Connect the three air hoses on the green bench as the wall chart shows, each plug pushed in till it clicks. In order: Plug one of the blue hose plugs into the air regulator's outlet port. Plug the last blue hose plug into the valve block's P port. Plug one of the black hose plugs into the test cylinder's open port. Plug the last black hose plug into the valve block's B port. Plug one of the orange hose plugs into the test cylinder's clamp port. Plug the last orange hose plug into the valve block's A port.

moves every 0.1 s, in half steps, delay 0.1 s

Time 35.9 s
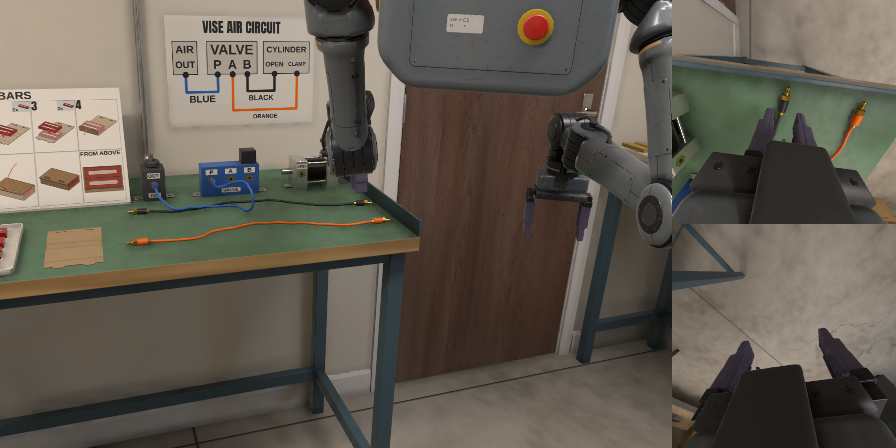C521 R614619558500600500599500483094e625574469 L517625644507600502529500404030e509577555

hold
hold
L502512502500504500500
L505526503500512500500
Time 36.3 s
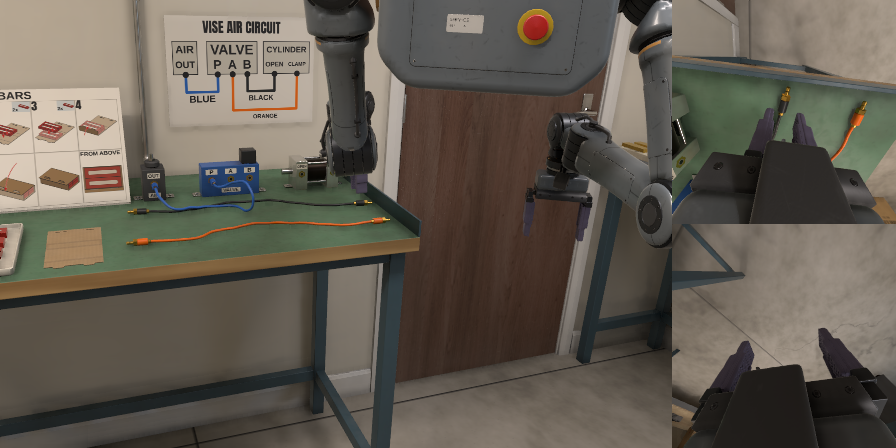C521 R614619558500600500599500483094e625574469 L517626644507600502529500404030e508577555

L505534503500514500500
L503536504500512500500
L502532502500508500500
L500522500
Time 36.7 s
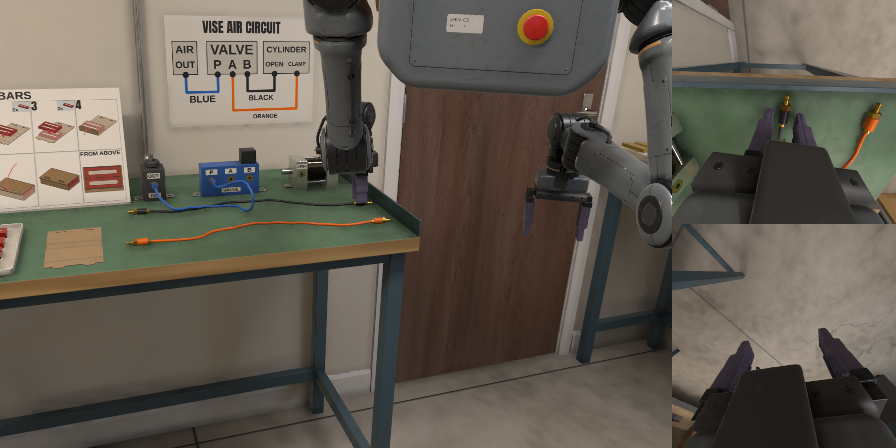C521 R614619558500600500599500483094e625574469 L518633645506600501519499402030e506576556

L500512500
hold
hold
L500498500500500500470
hold
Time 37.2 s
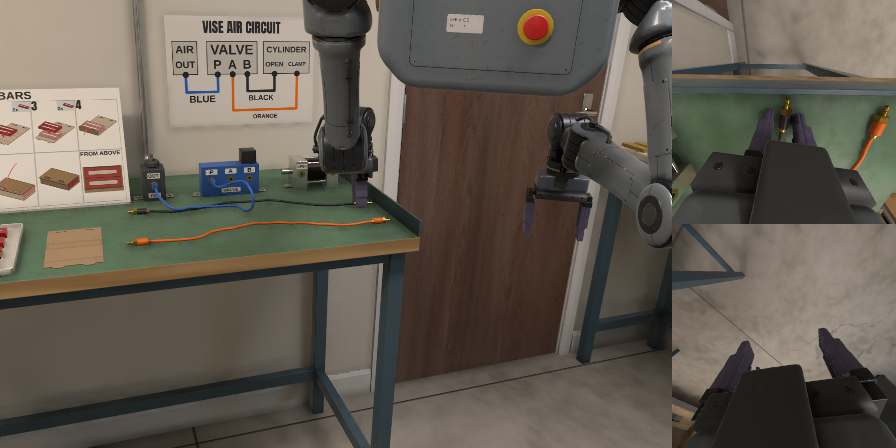C521 R614619558500600500599500483094e625574469 L518635645506600501519500402030e505576557

hold
hold
hold
hold
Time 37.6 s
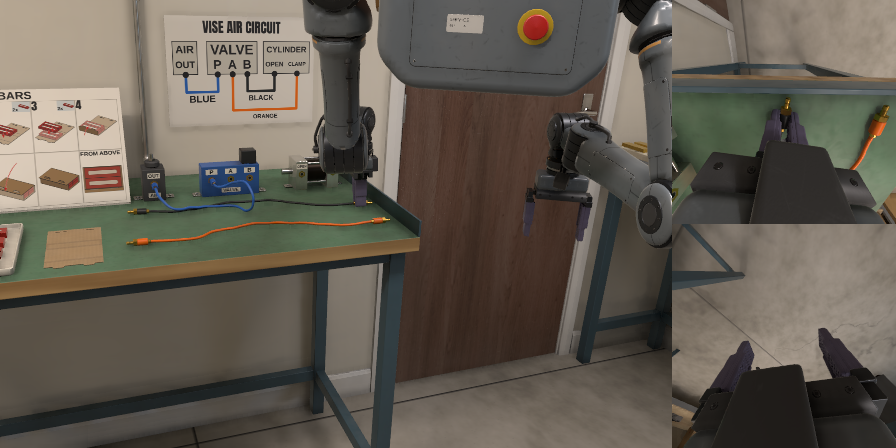C521 R614619558500600500599500483094e625574469 L518635645506600501519499402013e505576557

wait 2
L500492500502496498500
L498480500502492498500
L494470501500480498500
L487462504500468498500
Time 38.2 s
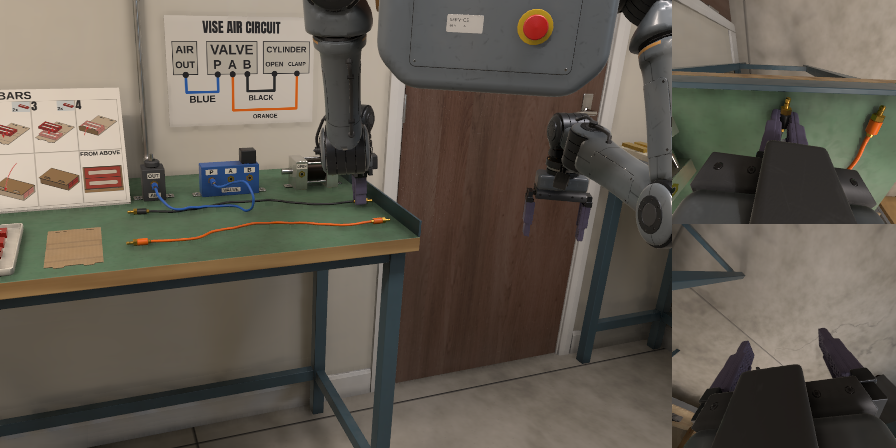C521 R614619558500600500599500483094e625574469 L518633645508600502522500402013e506577556

L479458506501458496500
L471458507501450496500
L463462509502448498500
L457466512504448497500
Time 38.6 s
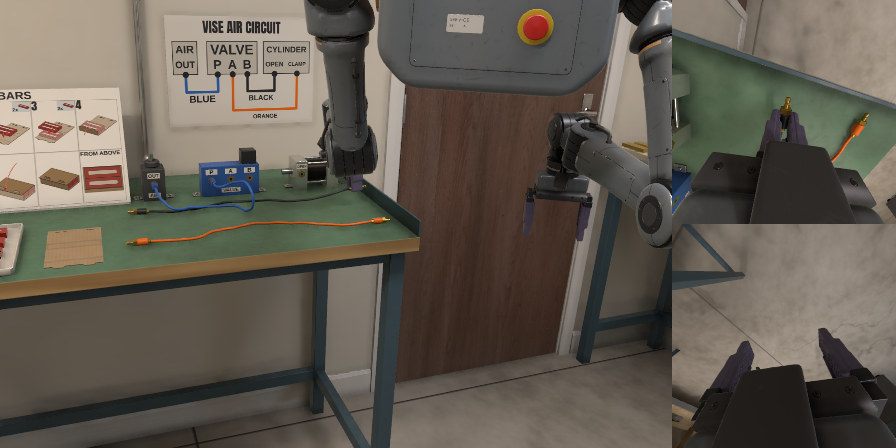C521 R614619558500600500599500483094e625574469 L514624646510599505551499414013e508577554

L453472512504446497500
L452478515502446498500
L450482517500448500500
L449486519500448502500
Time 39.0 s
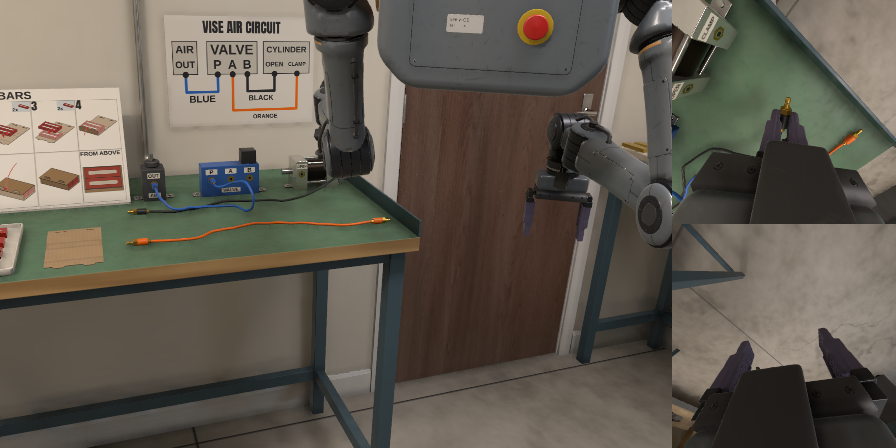C521 R614619558500600500599500483094e625574469 L504618649509599511581499441013e506577554

L449492519500448502500
L449498521498448500500
L452508527496448501500
L457516530496448503500
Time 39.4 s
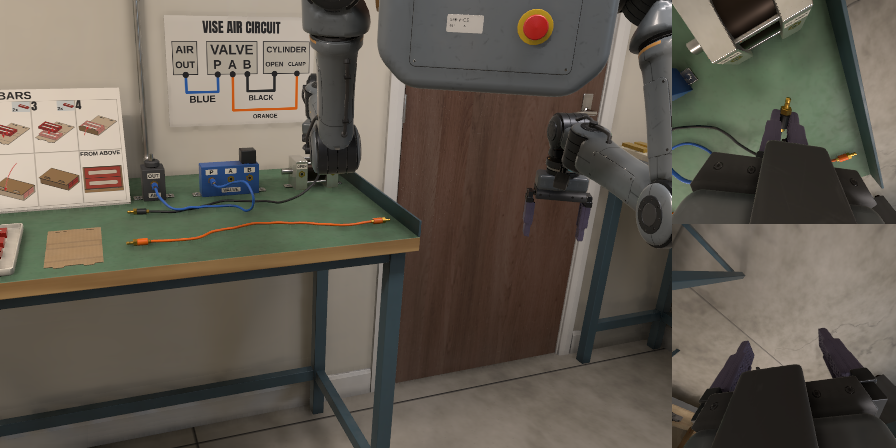C521 R614619558500600500599500483094e625574469 L493616653503599512597499477013e500576557

L465524531496448501500
L473530531496448501500
L483528527496456501500
L489524520496468499500
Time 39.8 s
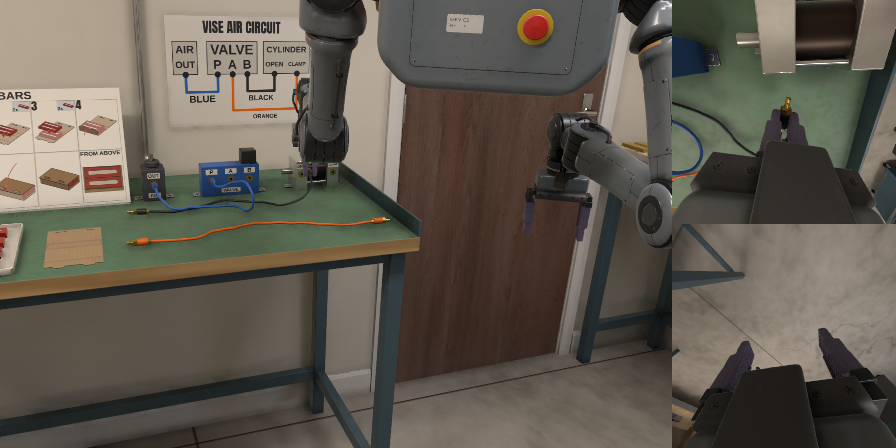C521 R614619558500600500599500483094e625574469 L485621660498600509598500518013e494573565

L492518514498480498500
L496512511500490500500
hold
hold
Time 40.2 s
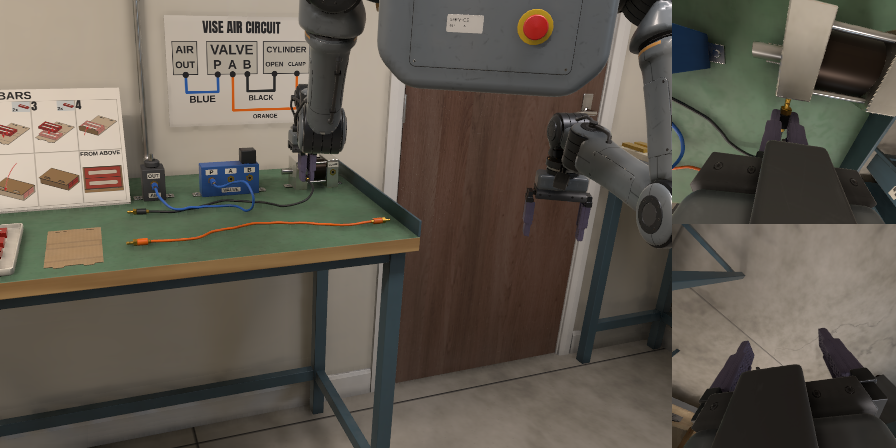C521 R614619558500600500599500483094e625574469 L483626663498600506594500535013e494570570

hold
hold
L500500502
L499500506
L497500509
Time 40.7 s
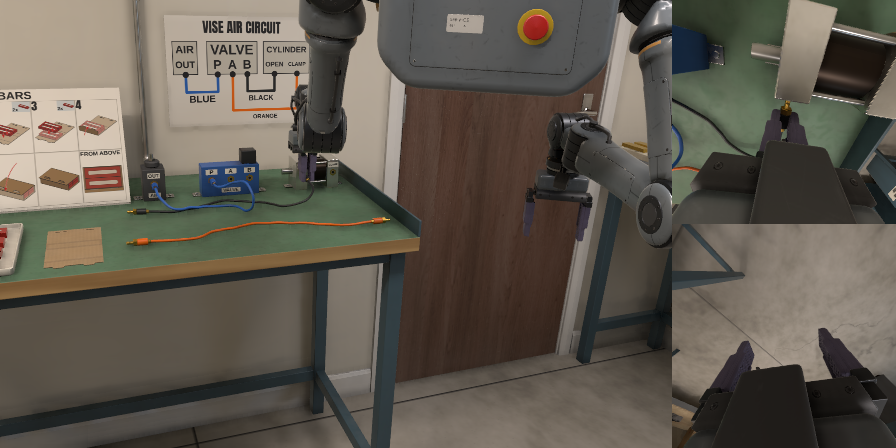C521 R614619558500600500599500483094e625574469 L483626664498600507594500535013e494570570

L495500509
L495500509
L496500511
L496500511
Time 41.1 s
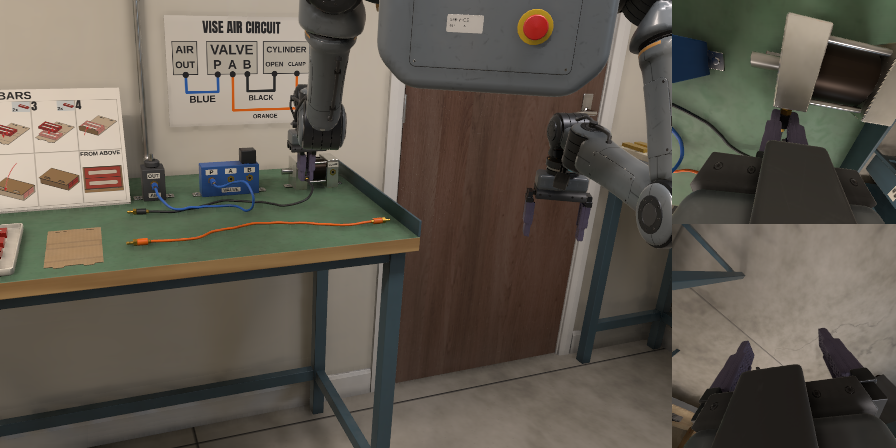C521 R614619558500600500599500483094e625574469 L482626666498600506594500535013e493569572

L496500511
L496500511
L496500513
L496500513
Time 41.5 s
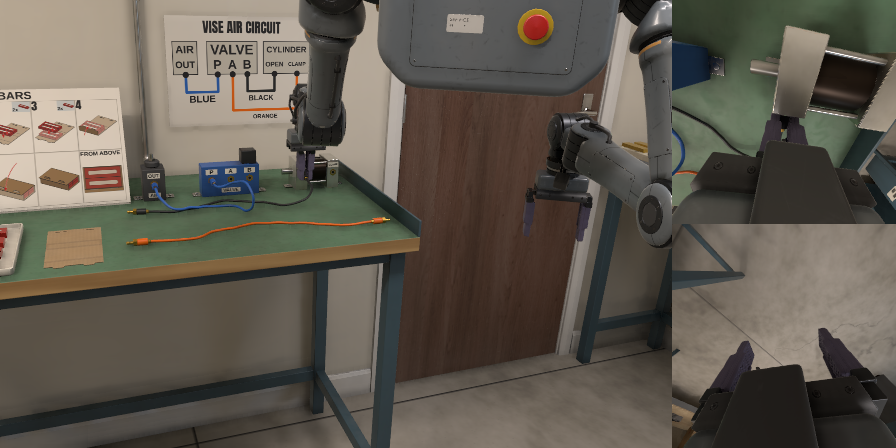C521 R614619558500600500599500483094e625574469 L481626667498600506594500535013e493567574

L495500515
L493500519
L492500522
L493500518
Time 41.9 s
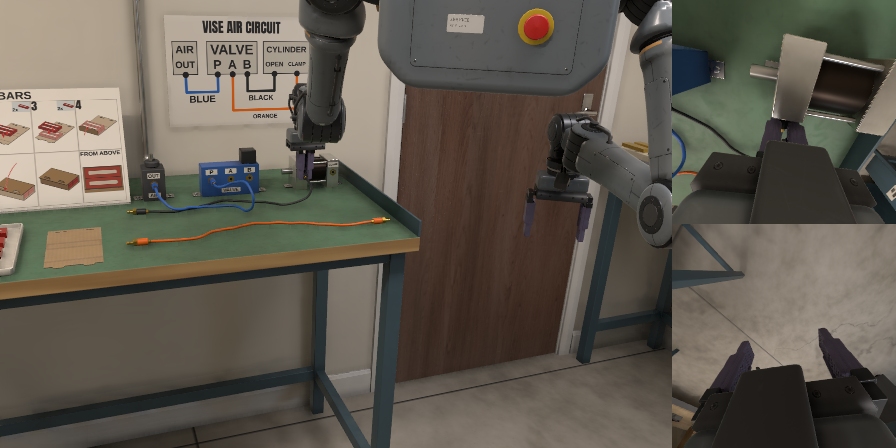C521 R614619558500600500599500483094e625574469 L481626669498600505594500535013e493566576

hold
hold
L496500511
L497500507
L498500502
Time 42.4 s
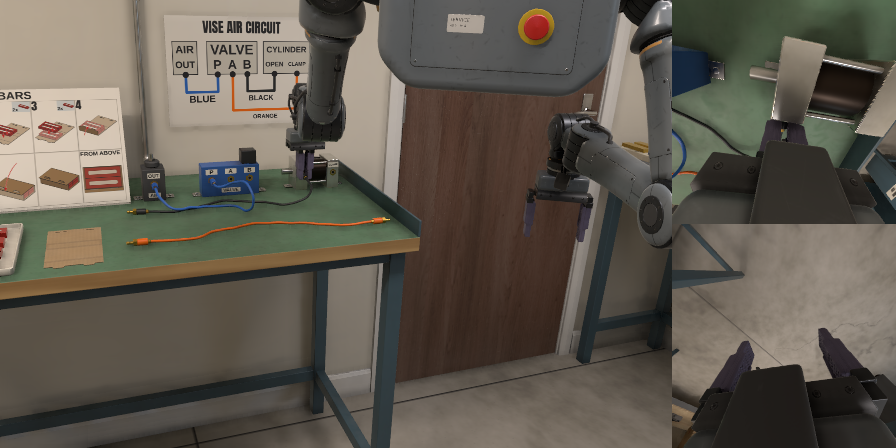C521 R614619558500600500599500483094e625574469 L481626669498600505594500535013e493565577

L500500500
L502500498
hold
hold
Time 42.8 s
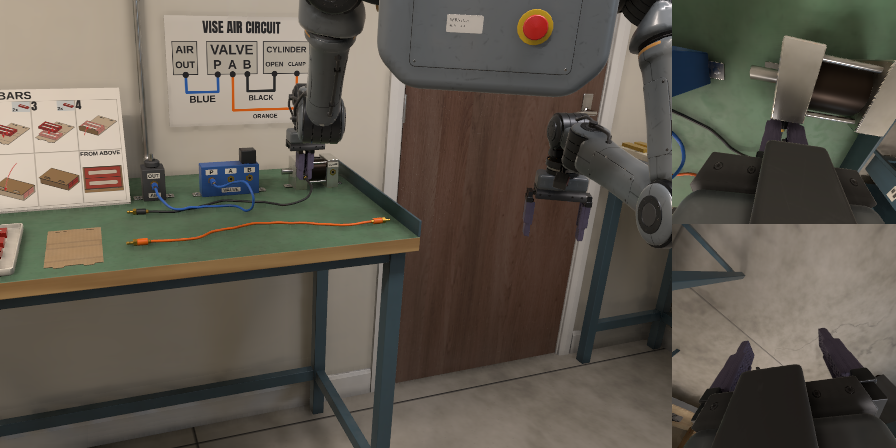C521 R614619558500600500599500483094e625574469 L481626669498600506594500535013e493566575

L502500498500500500517
hold
hold
hold
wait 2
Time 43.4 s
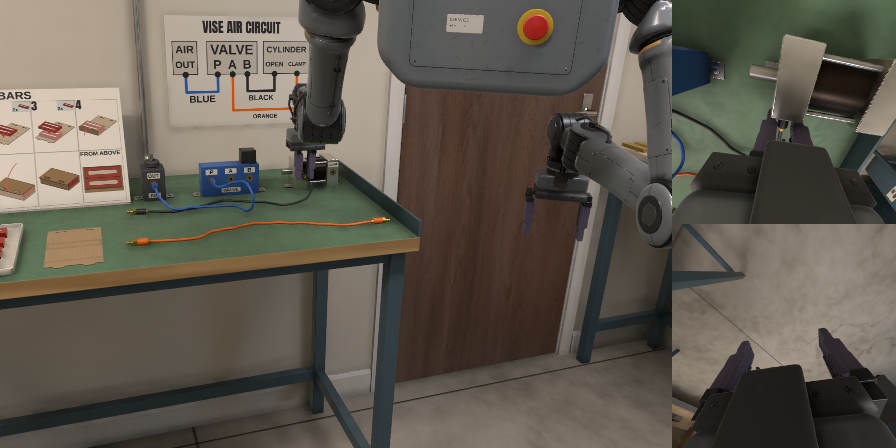C521 R614619558500600500599500483094e625574469 L481626668498600507594500535029e493566575

L498496500
L497478496500498500500
L494460487500492500500
L470454469502480502500
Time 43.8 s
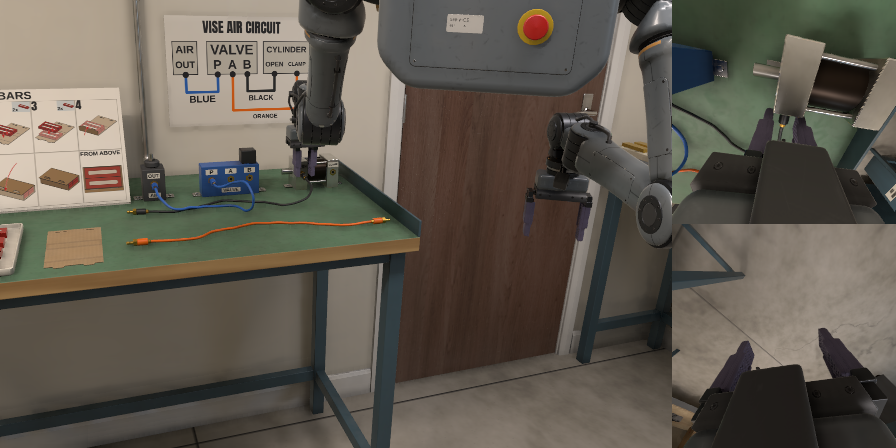C521 R614619558500600500599500483094e625574469 L481622668497600507593500536030e493567575

L441456452504470501500
L412468440505462503500
L397482435503456504500
L387494435503452504500
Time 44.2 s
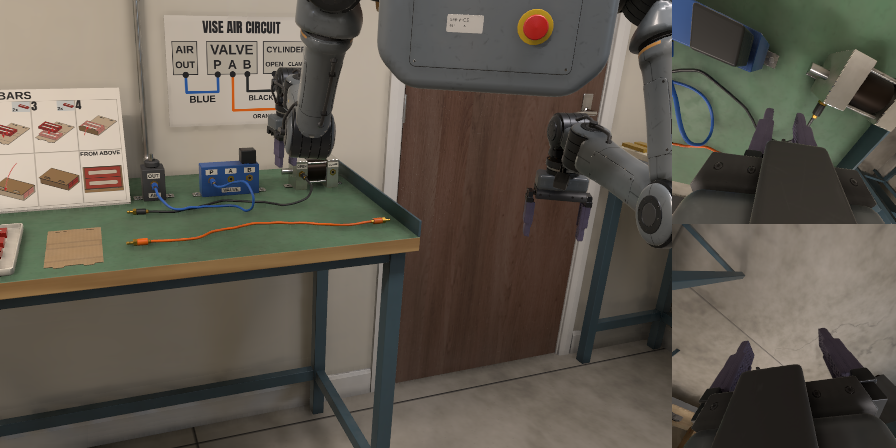C521 R614619558500600500599500483094e625574469 L466614657494599509582500558030e488572566

L385500437503452504500
L386504439500452502500
L386506441500452502500
L384508441500452502500
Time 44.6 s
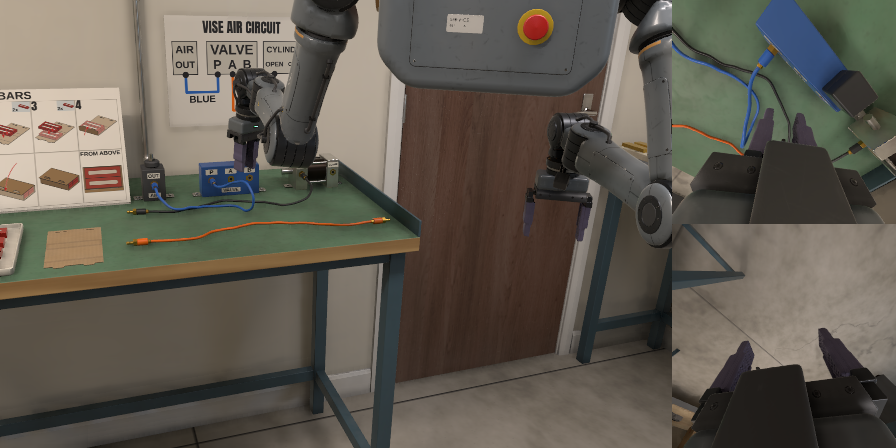C521 R614619558500600500599500483094e625574469 L441614643489599507555500583030e479574557

L384510441500452500500
L386514441498452498500
L386516443497454496500
L387518445499454496500
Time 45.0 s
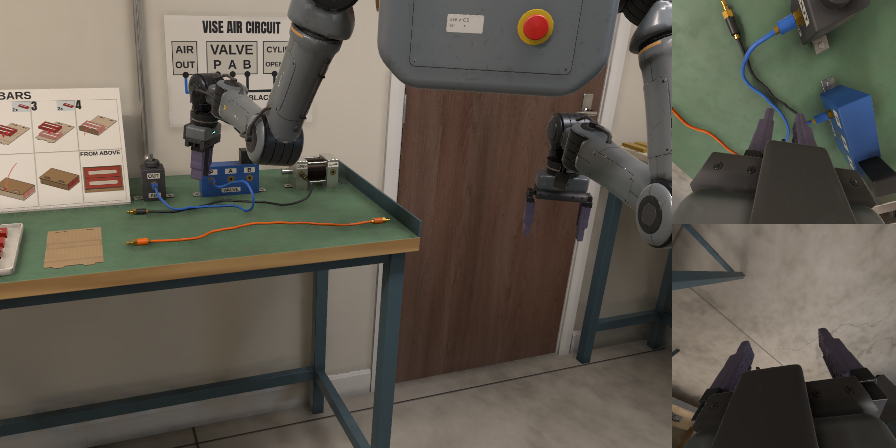C521 R614619558500600500599500483094e625574469 L416617630488599502522500598030e471573554

L391522446499454496500
L404524450499456496500
L420526459499462496500
L444524473500472498500
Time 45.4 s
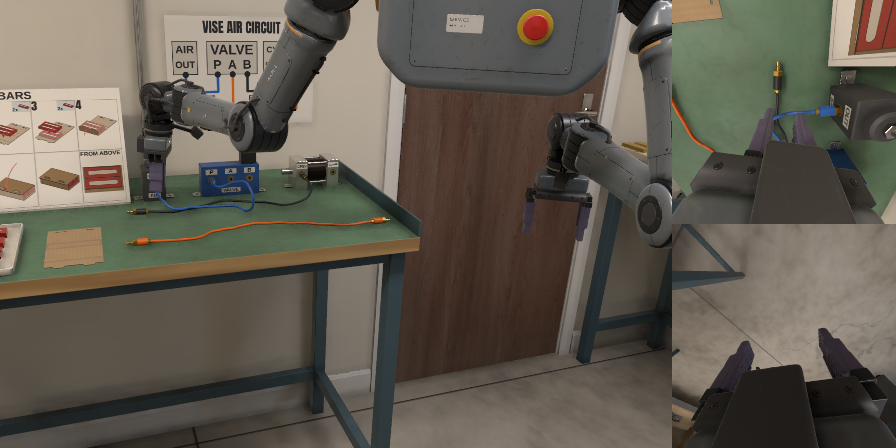C521 R614619558500600500599500483094e625574469 L393622618492600499488500599030e463568558

L467518484500482500500
L486512492
L495504497500498500500
L500500500
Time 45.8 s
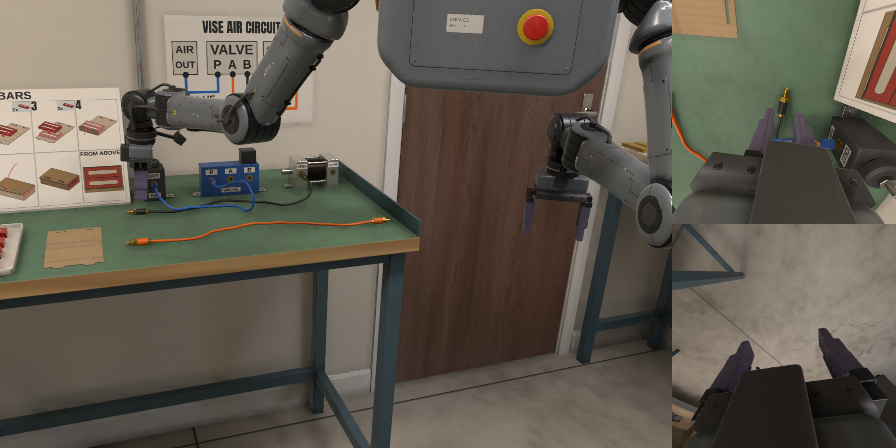C521 R614619558500600500599500483094e625574469 L387625615494600498476501597030e459564561

hold
L500502500
L498514498
L495526497
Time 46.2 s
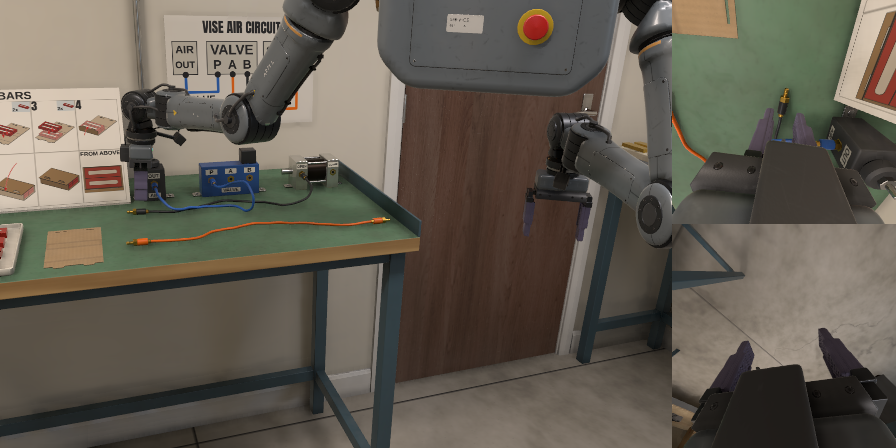C521 R614619558500600500599500483094e625574469 L386626615494600498476501597030e459564561

L497534496
L498536498
L500530498
L500520498
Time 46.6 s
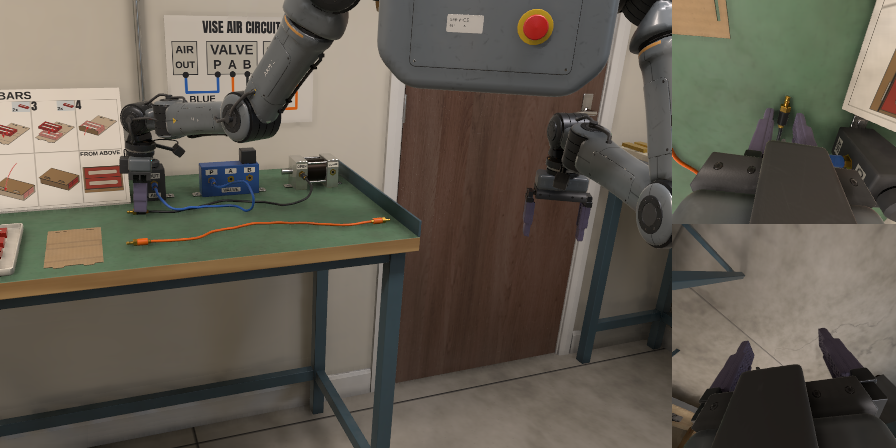C521 R614619558500600500599500483094e625574469 L386633615494600498476501597030e459563563

L500512500
hold
hold
L500498500500502502470
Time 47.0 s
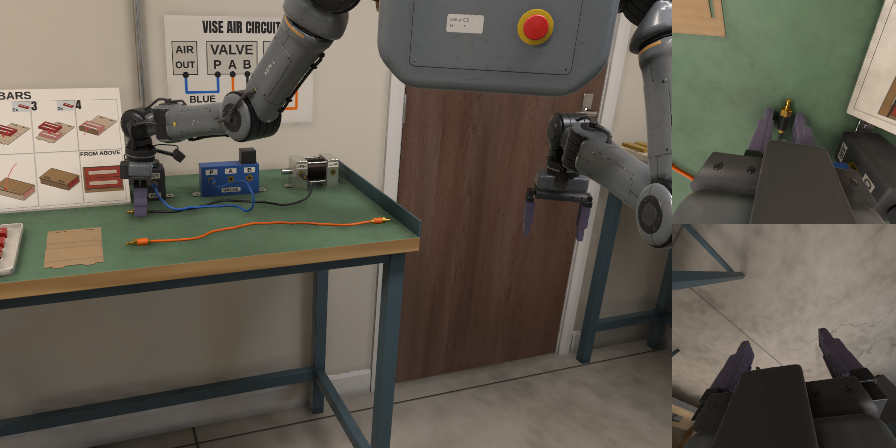C521 R614619558500600500599500483094e625574469 L386635614494600498476501597030e459563563

hold
L500502500500500500500
L500500500
hold
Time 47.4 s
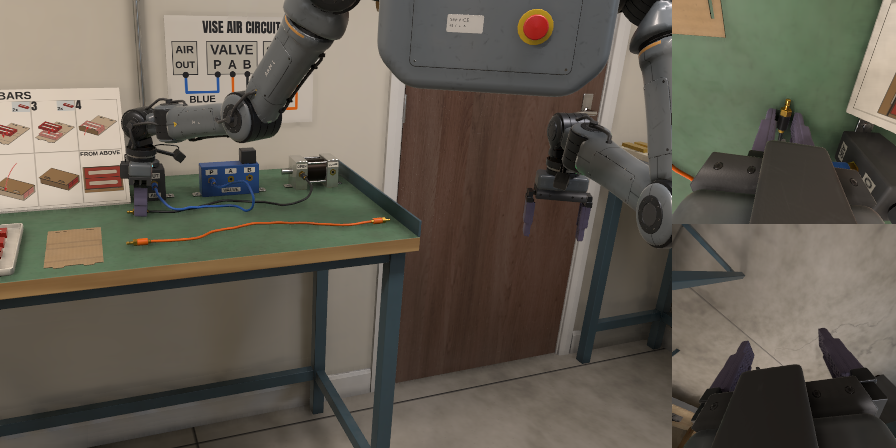C521 R614619558500600500599500483094e625574469 L386635614493600498477500597017e459563563

hold
hold
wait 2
Le499488518
Le500480533
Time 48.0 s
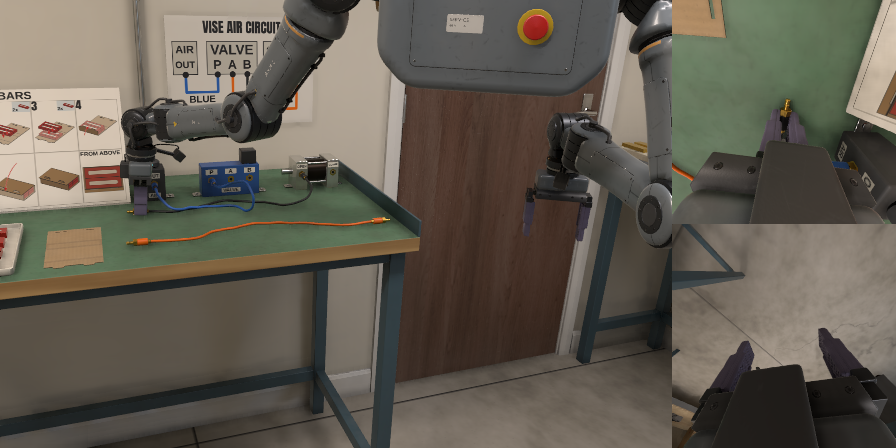C521 R614619558500600500599500483094e625574469 L386635614493600498477500597013e459563563

L500500502e498478535
Le496474535
Le494470536
L500500500e492468536
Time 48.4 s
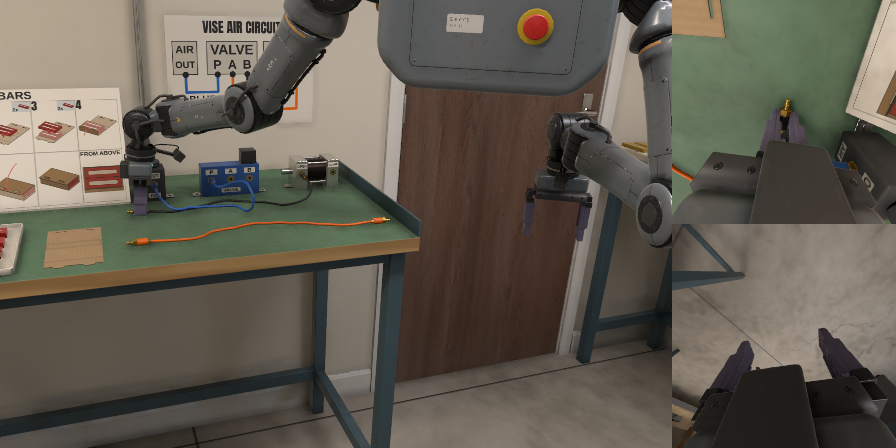C521 R614619558500600500599500483094e625574469 L386635614493600498477500597013e459559570

Le490466534
Le488462533
Le485462529
Le484462523
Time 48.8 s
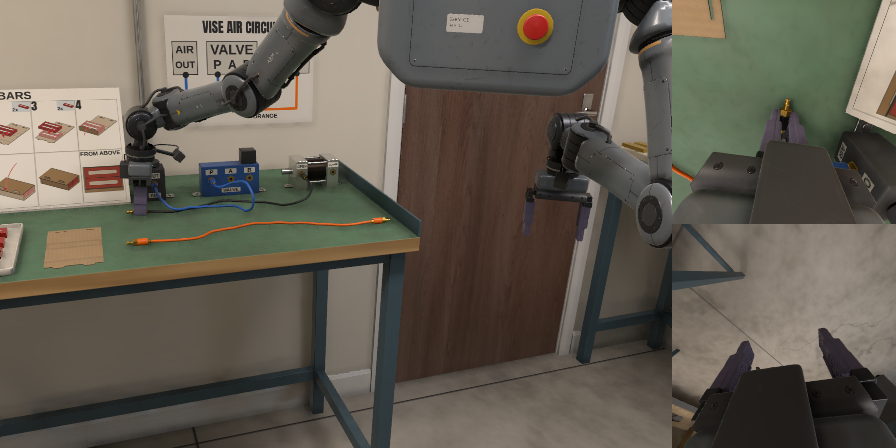C521 R614619558500600500599500483094e625574469 L386635614493600498477500597013e458551578

Le483464519
Le480466516
Le482468511
Le481470507
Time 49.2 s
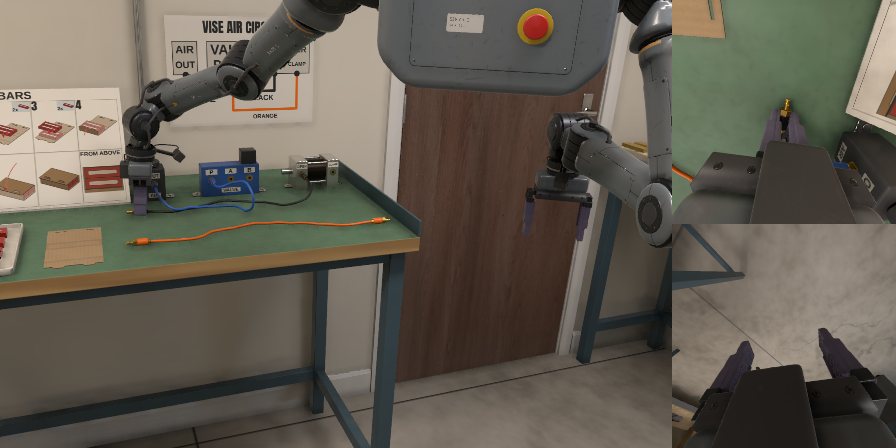C521 R614619558500600500599500483094e625574469 L386635614493600498477500597013e454544582

Le481472505
Le483476505
Le487478504
Le488480502
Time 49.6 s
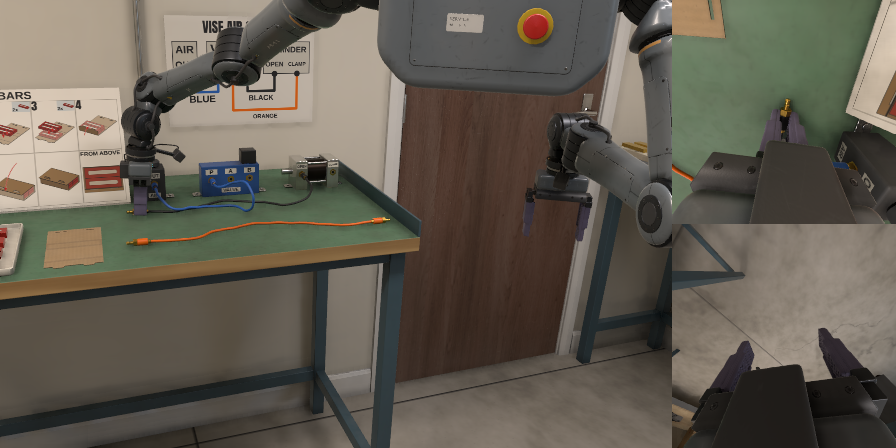C521 R614619558500600500599500483094e625574469 L386635614493600498477500597013e450537583

hold
Le493482505
L501494494
L502482479e526488530
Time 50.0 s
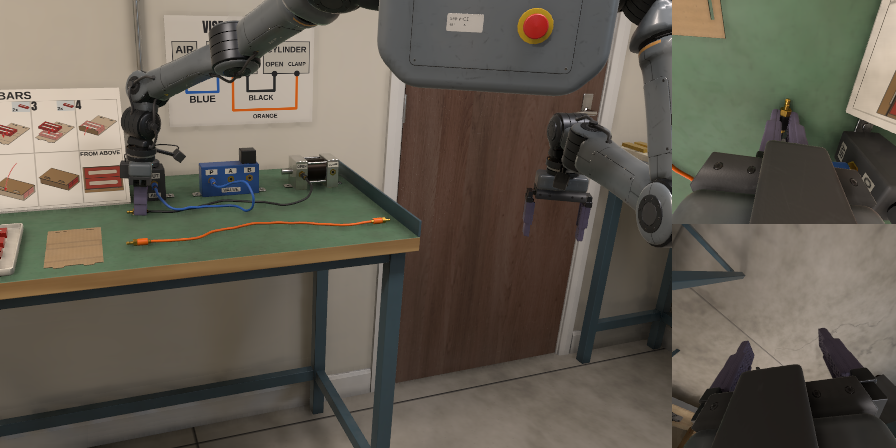C521 R614619558500600500599500483094e625574469 L386635614493600498477500597013e448534584

L503470461e539488538
L503458438
L503452416
L508458395
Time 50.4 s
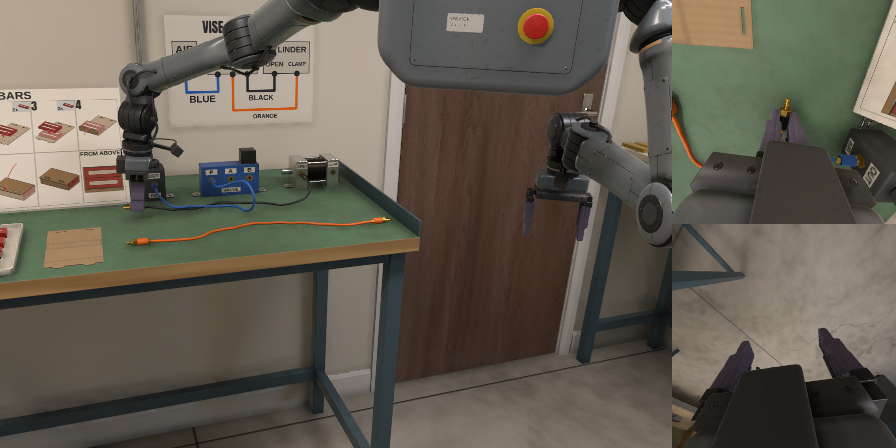C521 R614619558500600500599500483094e625574469 L386629606493600498477500597013e457531592

L514468386500498500500e522502512
L526472386e514476520
L546472392498498498500e513454528
L569468406e524454530
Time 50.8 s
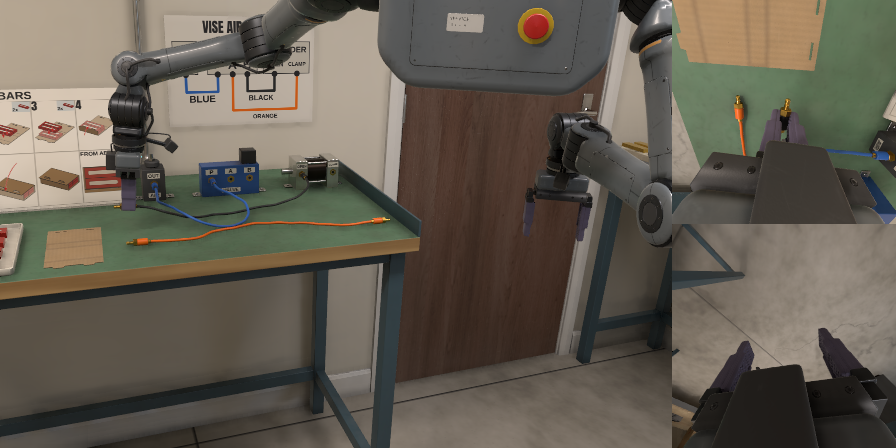C521 R614619558500600500599500483094e625574469 L389621582492600499476499597013e463530596

L587466417498502498500e532458529
L597468430498504498500e534452529
L601470437498504498500e535454526
L605476439500506498500
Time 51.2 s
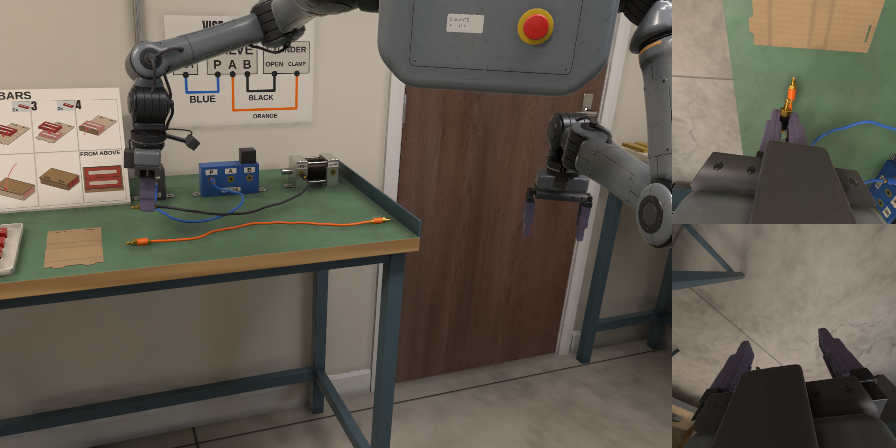C521 R614619558500600500599500483094e625574469 L407614564493600499477500597013e470520603

L607484440500510498500
L611492448498514498500
L615498461498518500500e568522508
L619502483500524500500e587518509
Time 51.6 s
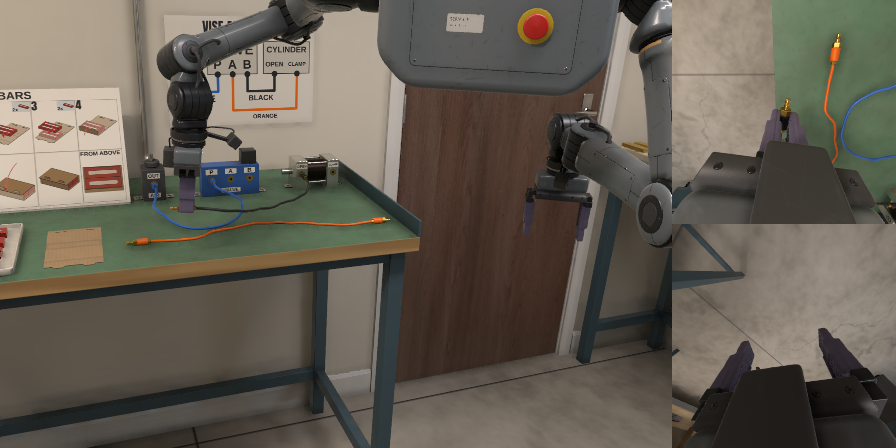C521 R614619558500600500599500483094e625574469 L431610551493600499485500599013e480517606

L612508515500530498500
L587512558500536498500
L557512593500540500500
L524512613500540500500
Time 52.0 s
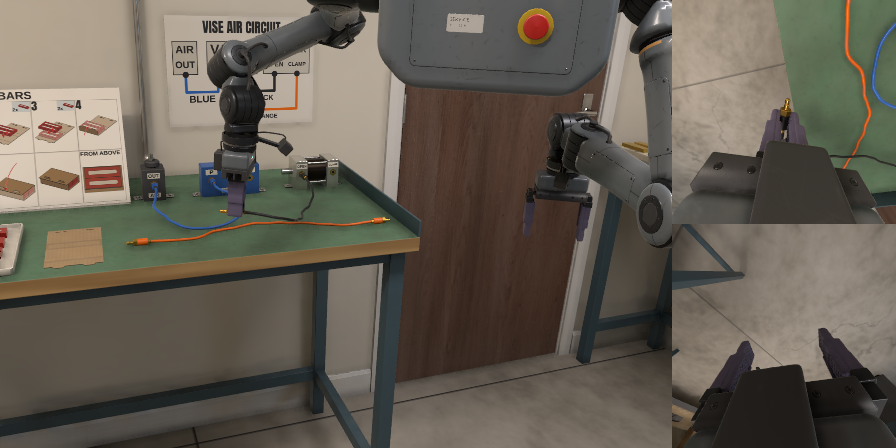C521 R614619558500600500599500483094e625574469 L454611555493600500507500600013e504518608

L501510622500540500500
L490506624500542500500e540472495
L486504624500546500500
L484502625500548500500
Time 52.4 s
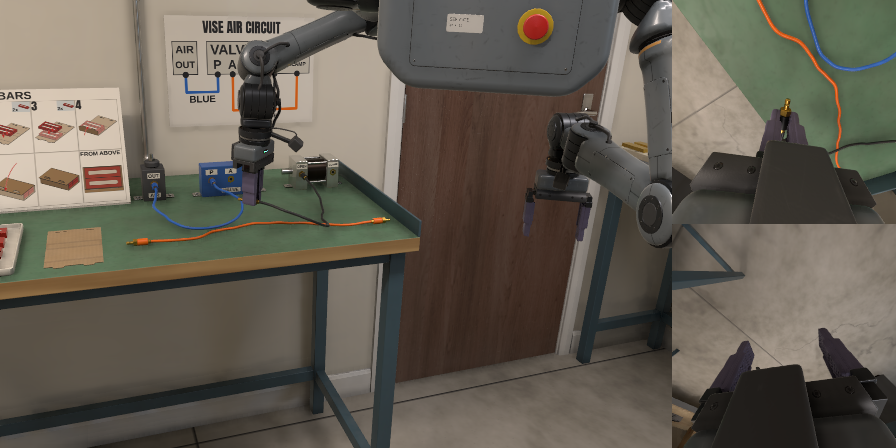C521 R614619558500600500599500483094e625574469 L457613580494600502538501592013e522512606

L485502622500548500500
L491502621502548500500e492494503
L495504623502548500500e485496505
L495508623502546500500e479502506
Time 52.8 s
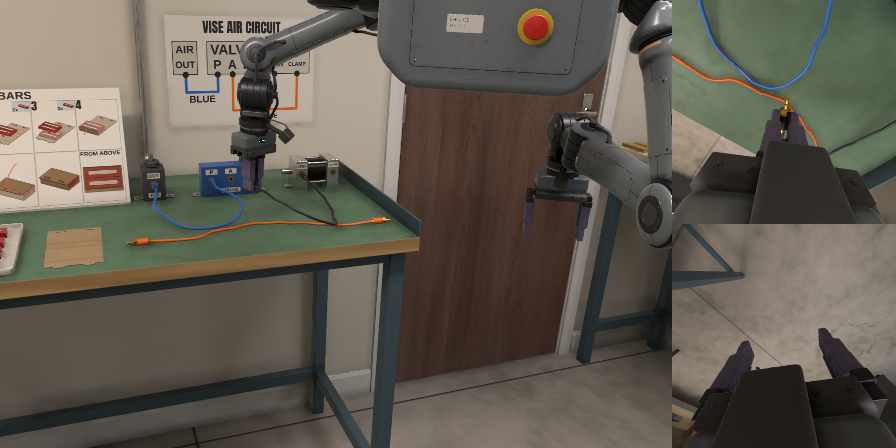C521 R614619558500600500599500483094e625574469 L454614608495600504569500572013e522510607

L495518621502544500500e468514506
L490528617500538500500e452524506
L487536608500530500500e438526507
L483536586502520500500
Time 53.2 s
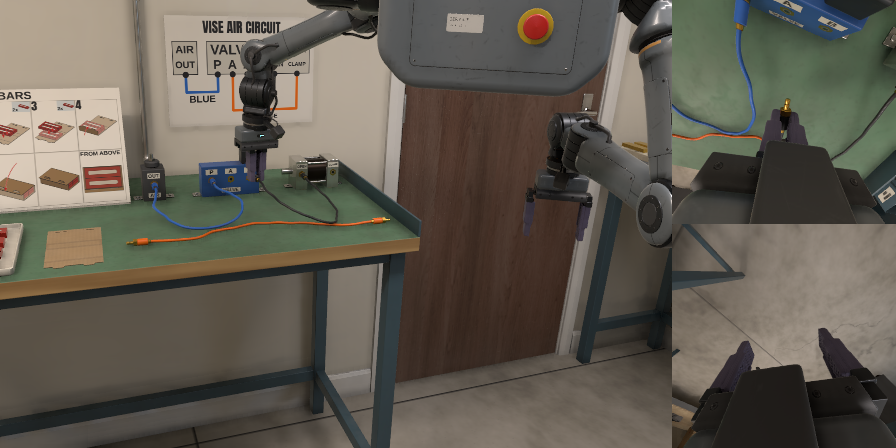C521 R614619558500600500599500483094e625574469 L453618635497600505589500546013e515513608

L483530564504512499500
L489524541502506500500
L492516526502502500500
hold
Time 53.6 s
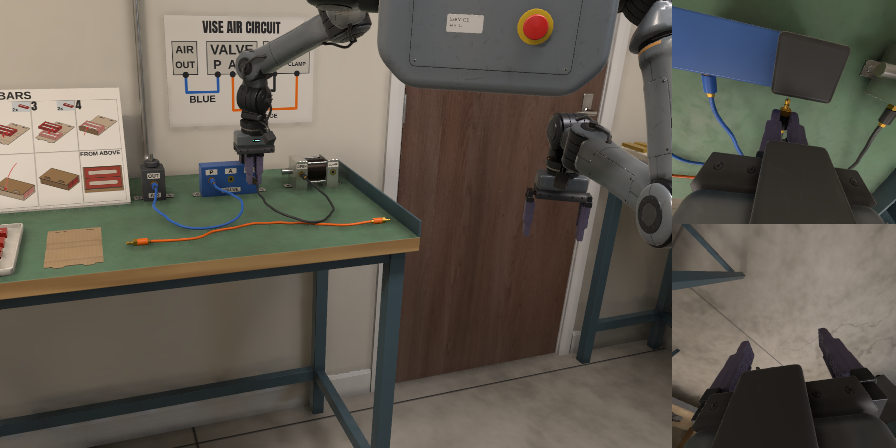C521 R614619558500600500599500483094e625574469 L449625650498600506594500535013e503518608

L498502502500500500500
hold
hold
hold
L499500504
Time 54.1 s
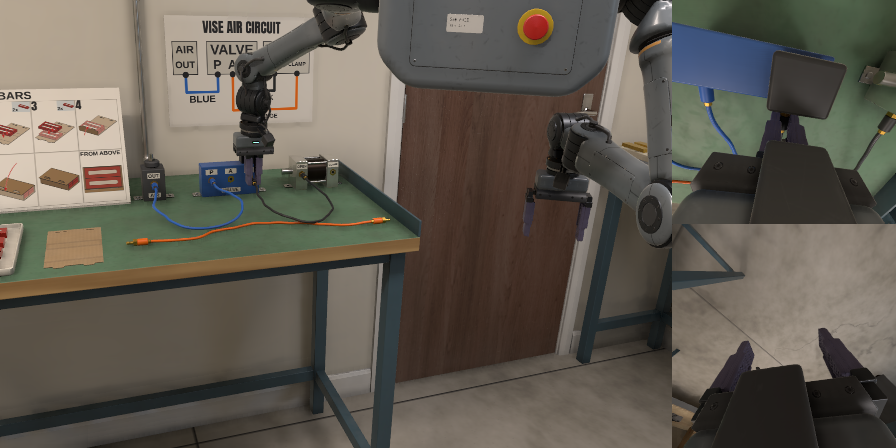C521 R614619558500600500599500483094e625574469 L449626651498600506594500535013e501519608

L497500509
L496500511
L495500509
L497500509
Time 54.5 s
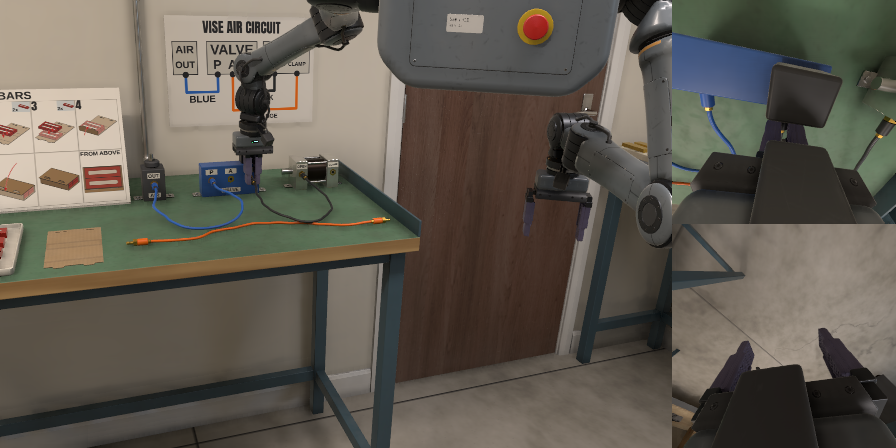C521 R614619558500600500599500483094e625574469 L448626653498600506594500535013e499519608

L495500509
L496500511
L496500511
L494500513
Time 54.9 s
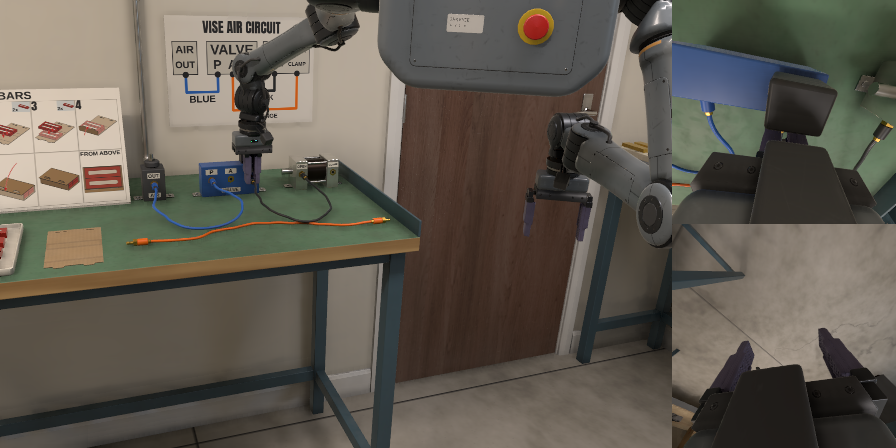C521 R614619558500600500599500483094e625574469 L448626654498600506594500535013e497519608

L495500515
L495500515
L493500518
L491500520
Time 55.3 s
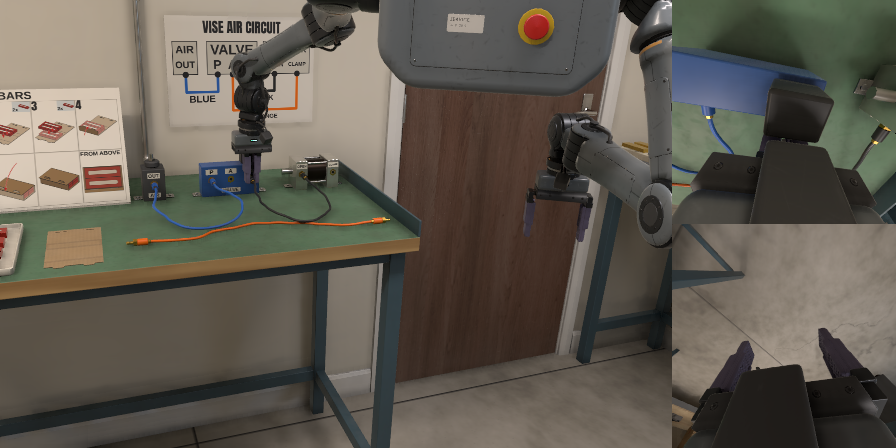C521 R614619558500600500599500483094e625574469 L447626655498600505594500535013e495520608

L492500522
hold
hold
hold
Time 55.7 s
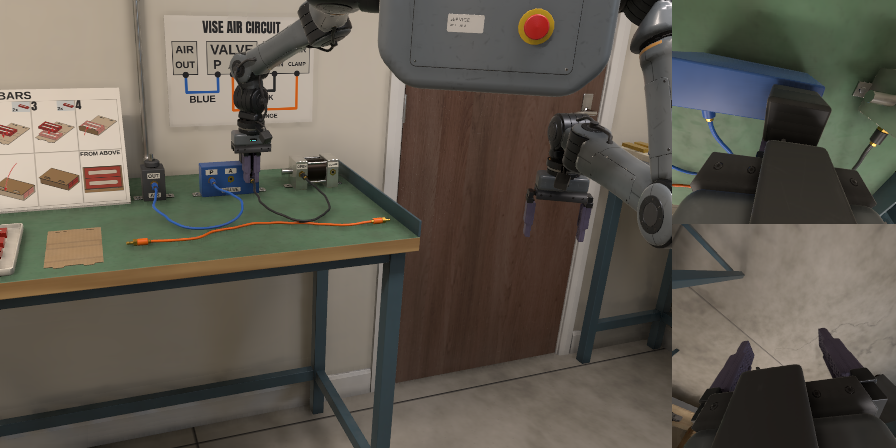C521 R614619558500600500599500483094e625574469 L447626656499600505594500535013e493520608

L496500511
L497500507
L498500502
L500500500
hold
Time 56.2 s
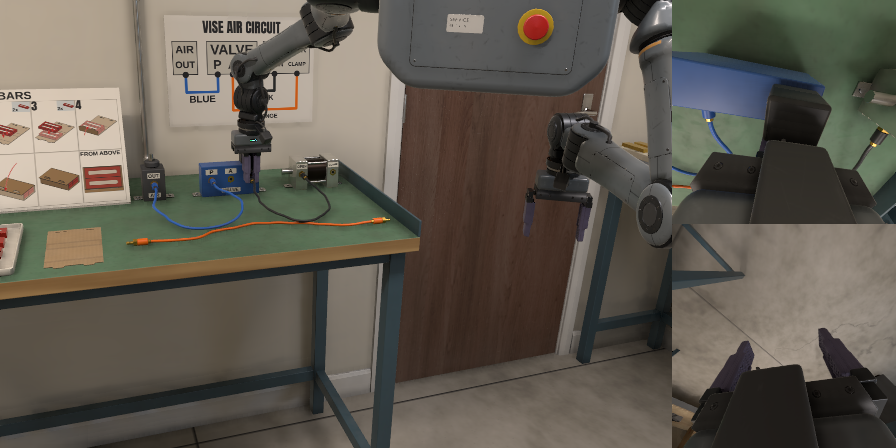C521 R614619558500600500599500483094e625574469 L447626656498600506594500535013e494520608

hold
L502498498
L501500496
hold
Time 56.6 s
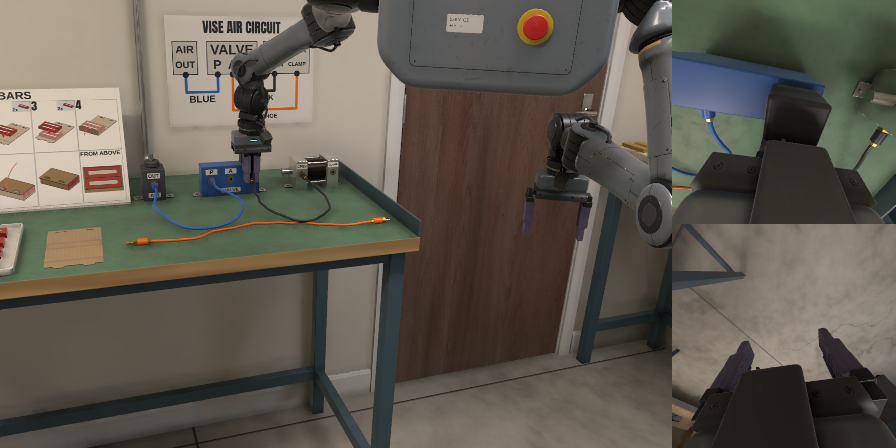C521 R614619558500600500599500483094e625574469 L447626656498600506594500535013e495520608

hold
L500500500500500500500
hold
hold
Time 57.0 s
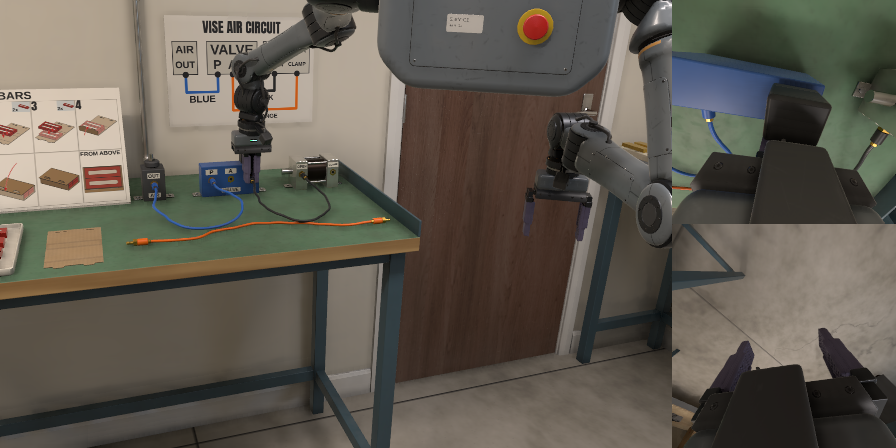C521 R614619558500600500599500483094e625574469 L447626656498600507594500535013e495520608

hold
L500500498500500500517
hold
hold
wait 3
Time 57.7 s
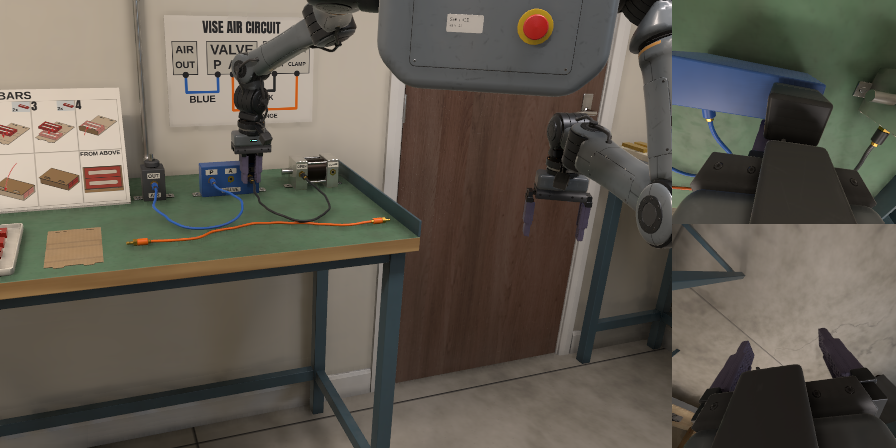C521 R614619558500600500599500483094e625574469 L447626656498600507594500535030e495520608

hold
Le505520495
Le510540488
Le508546486
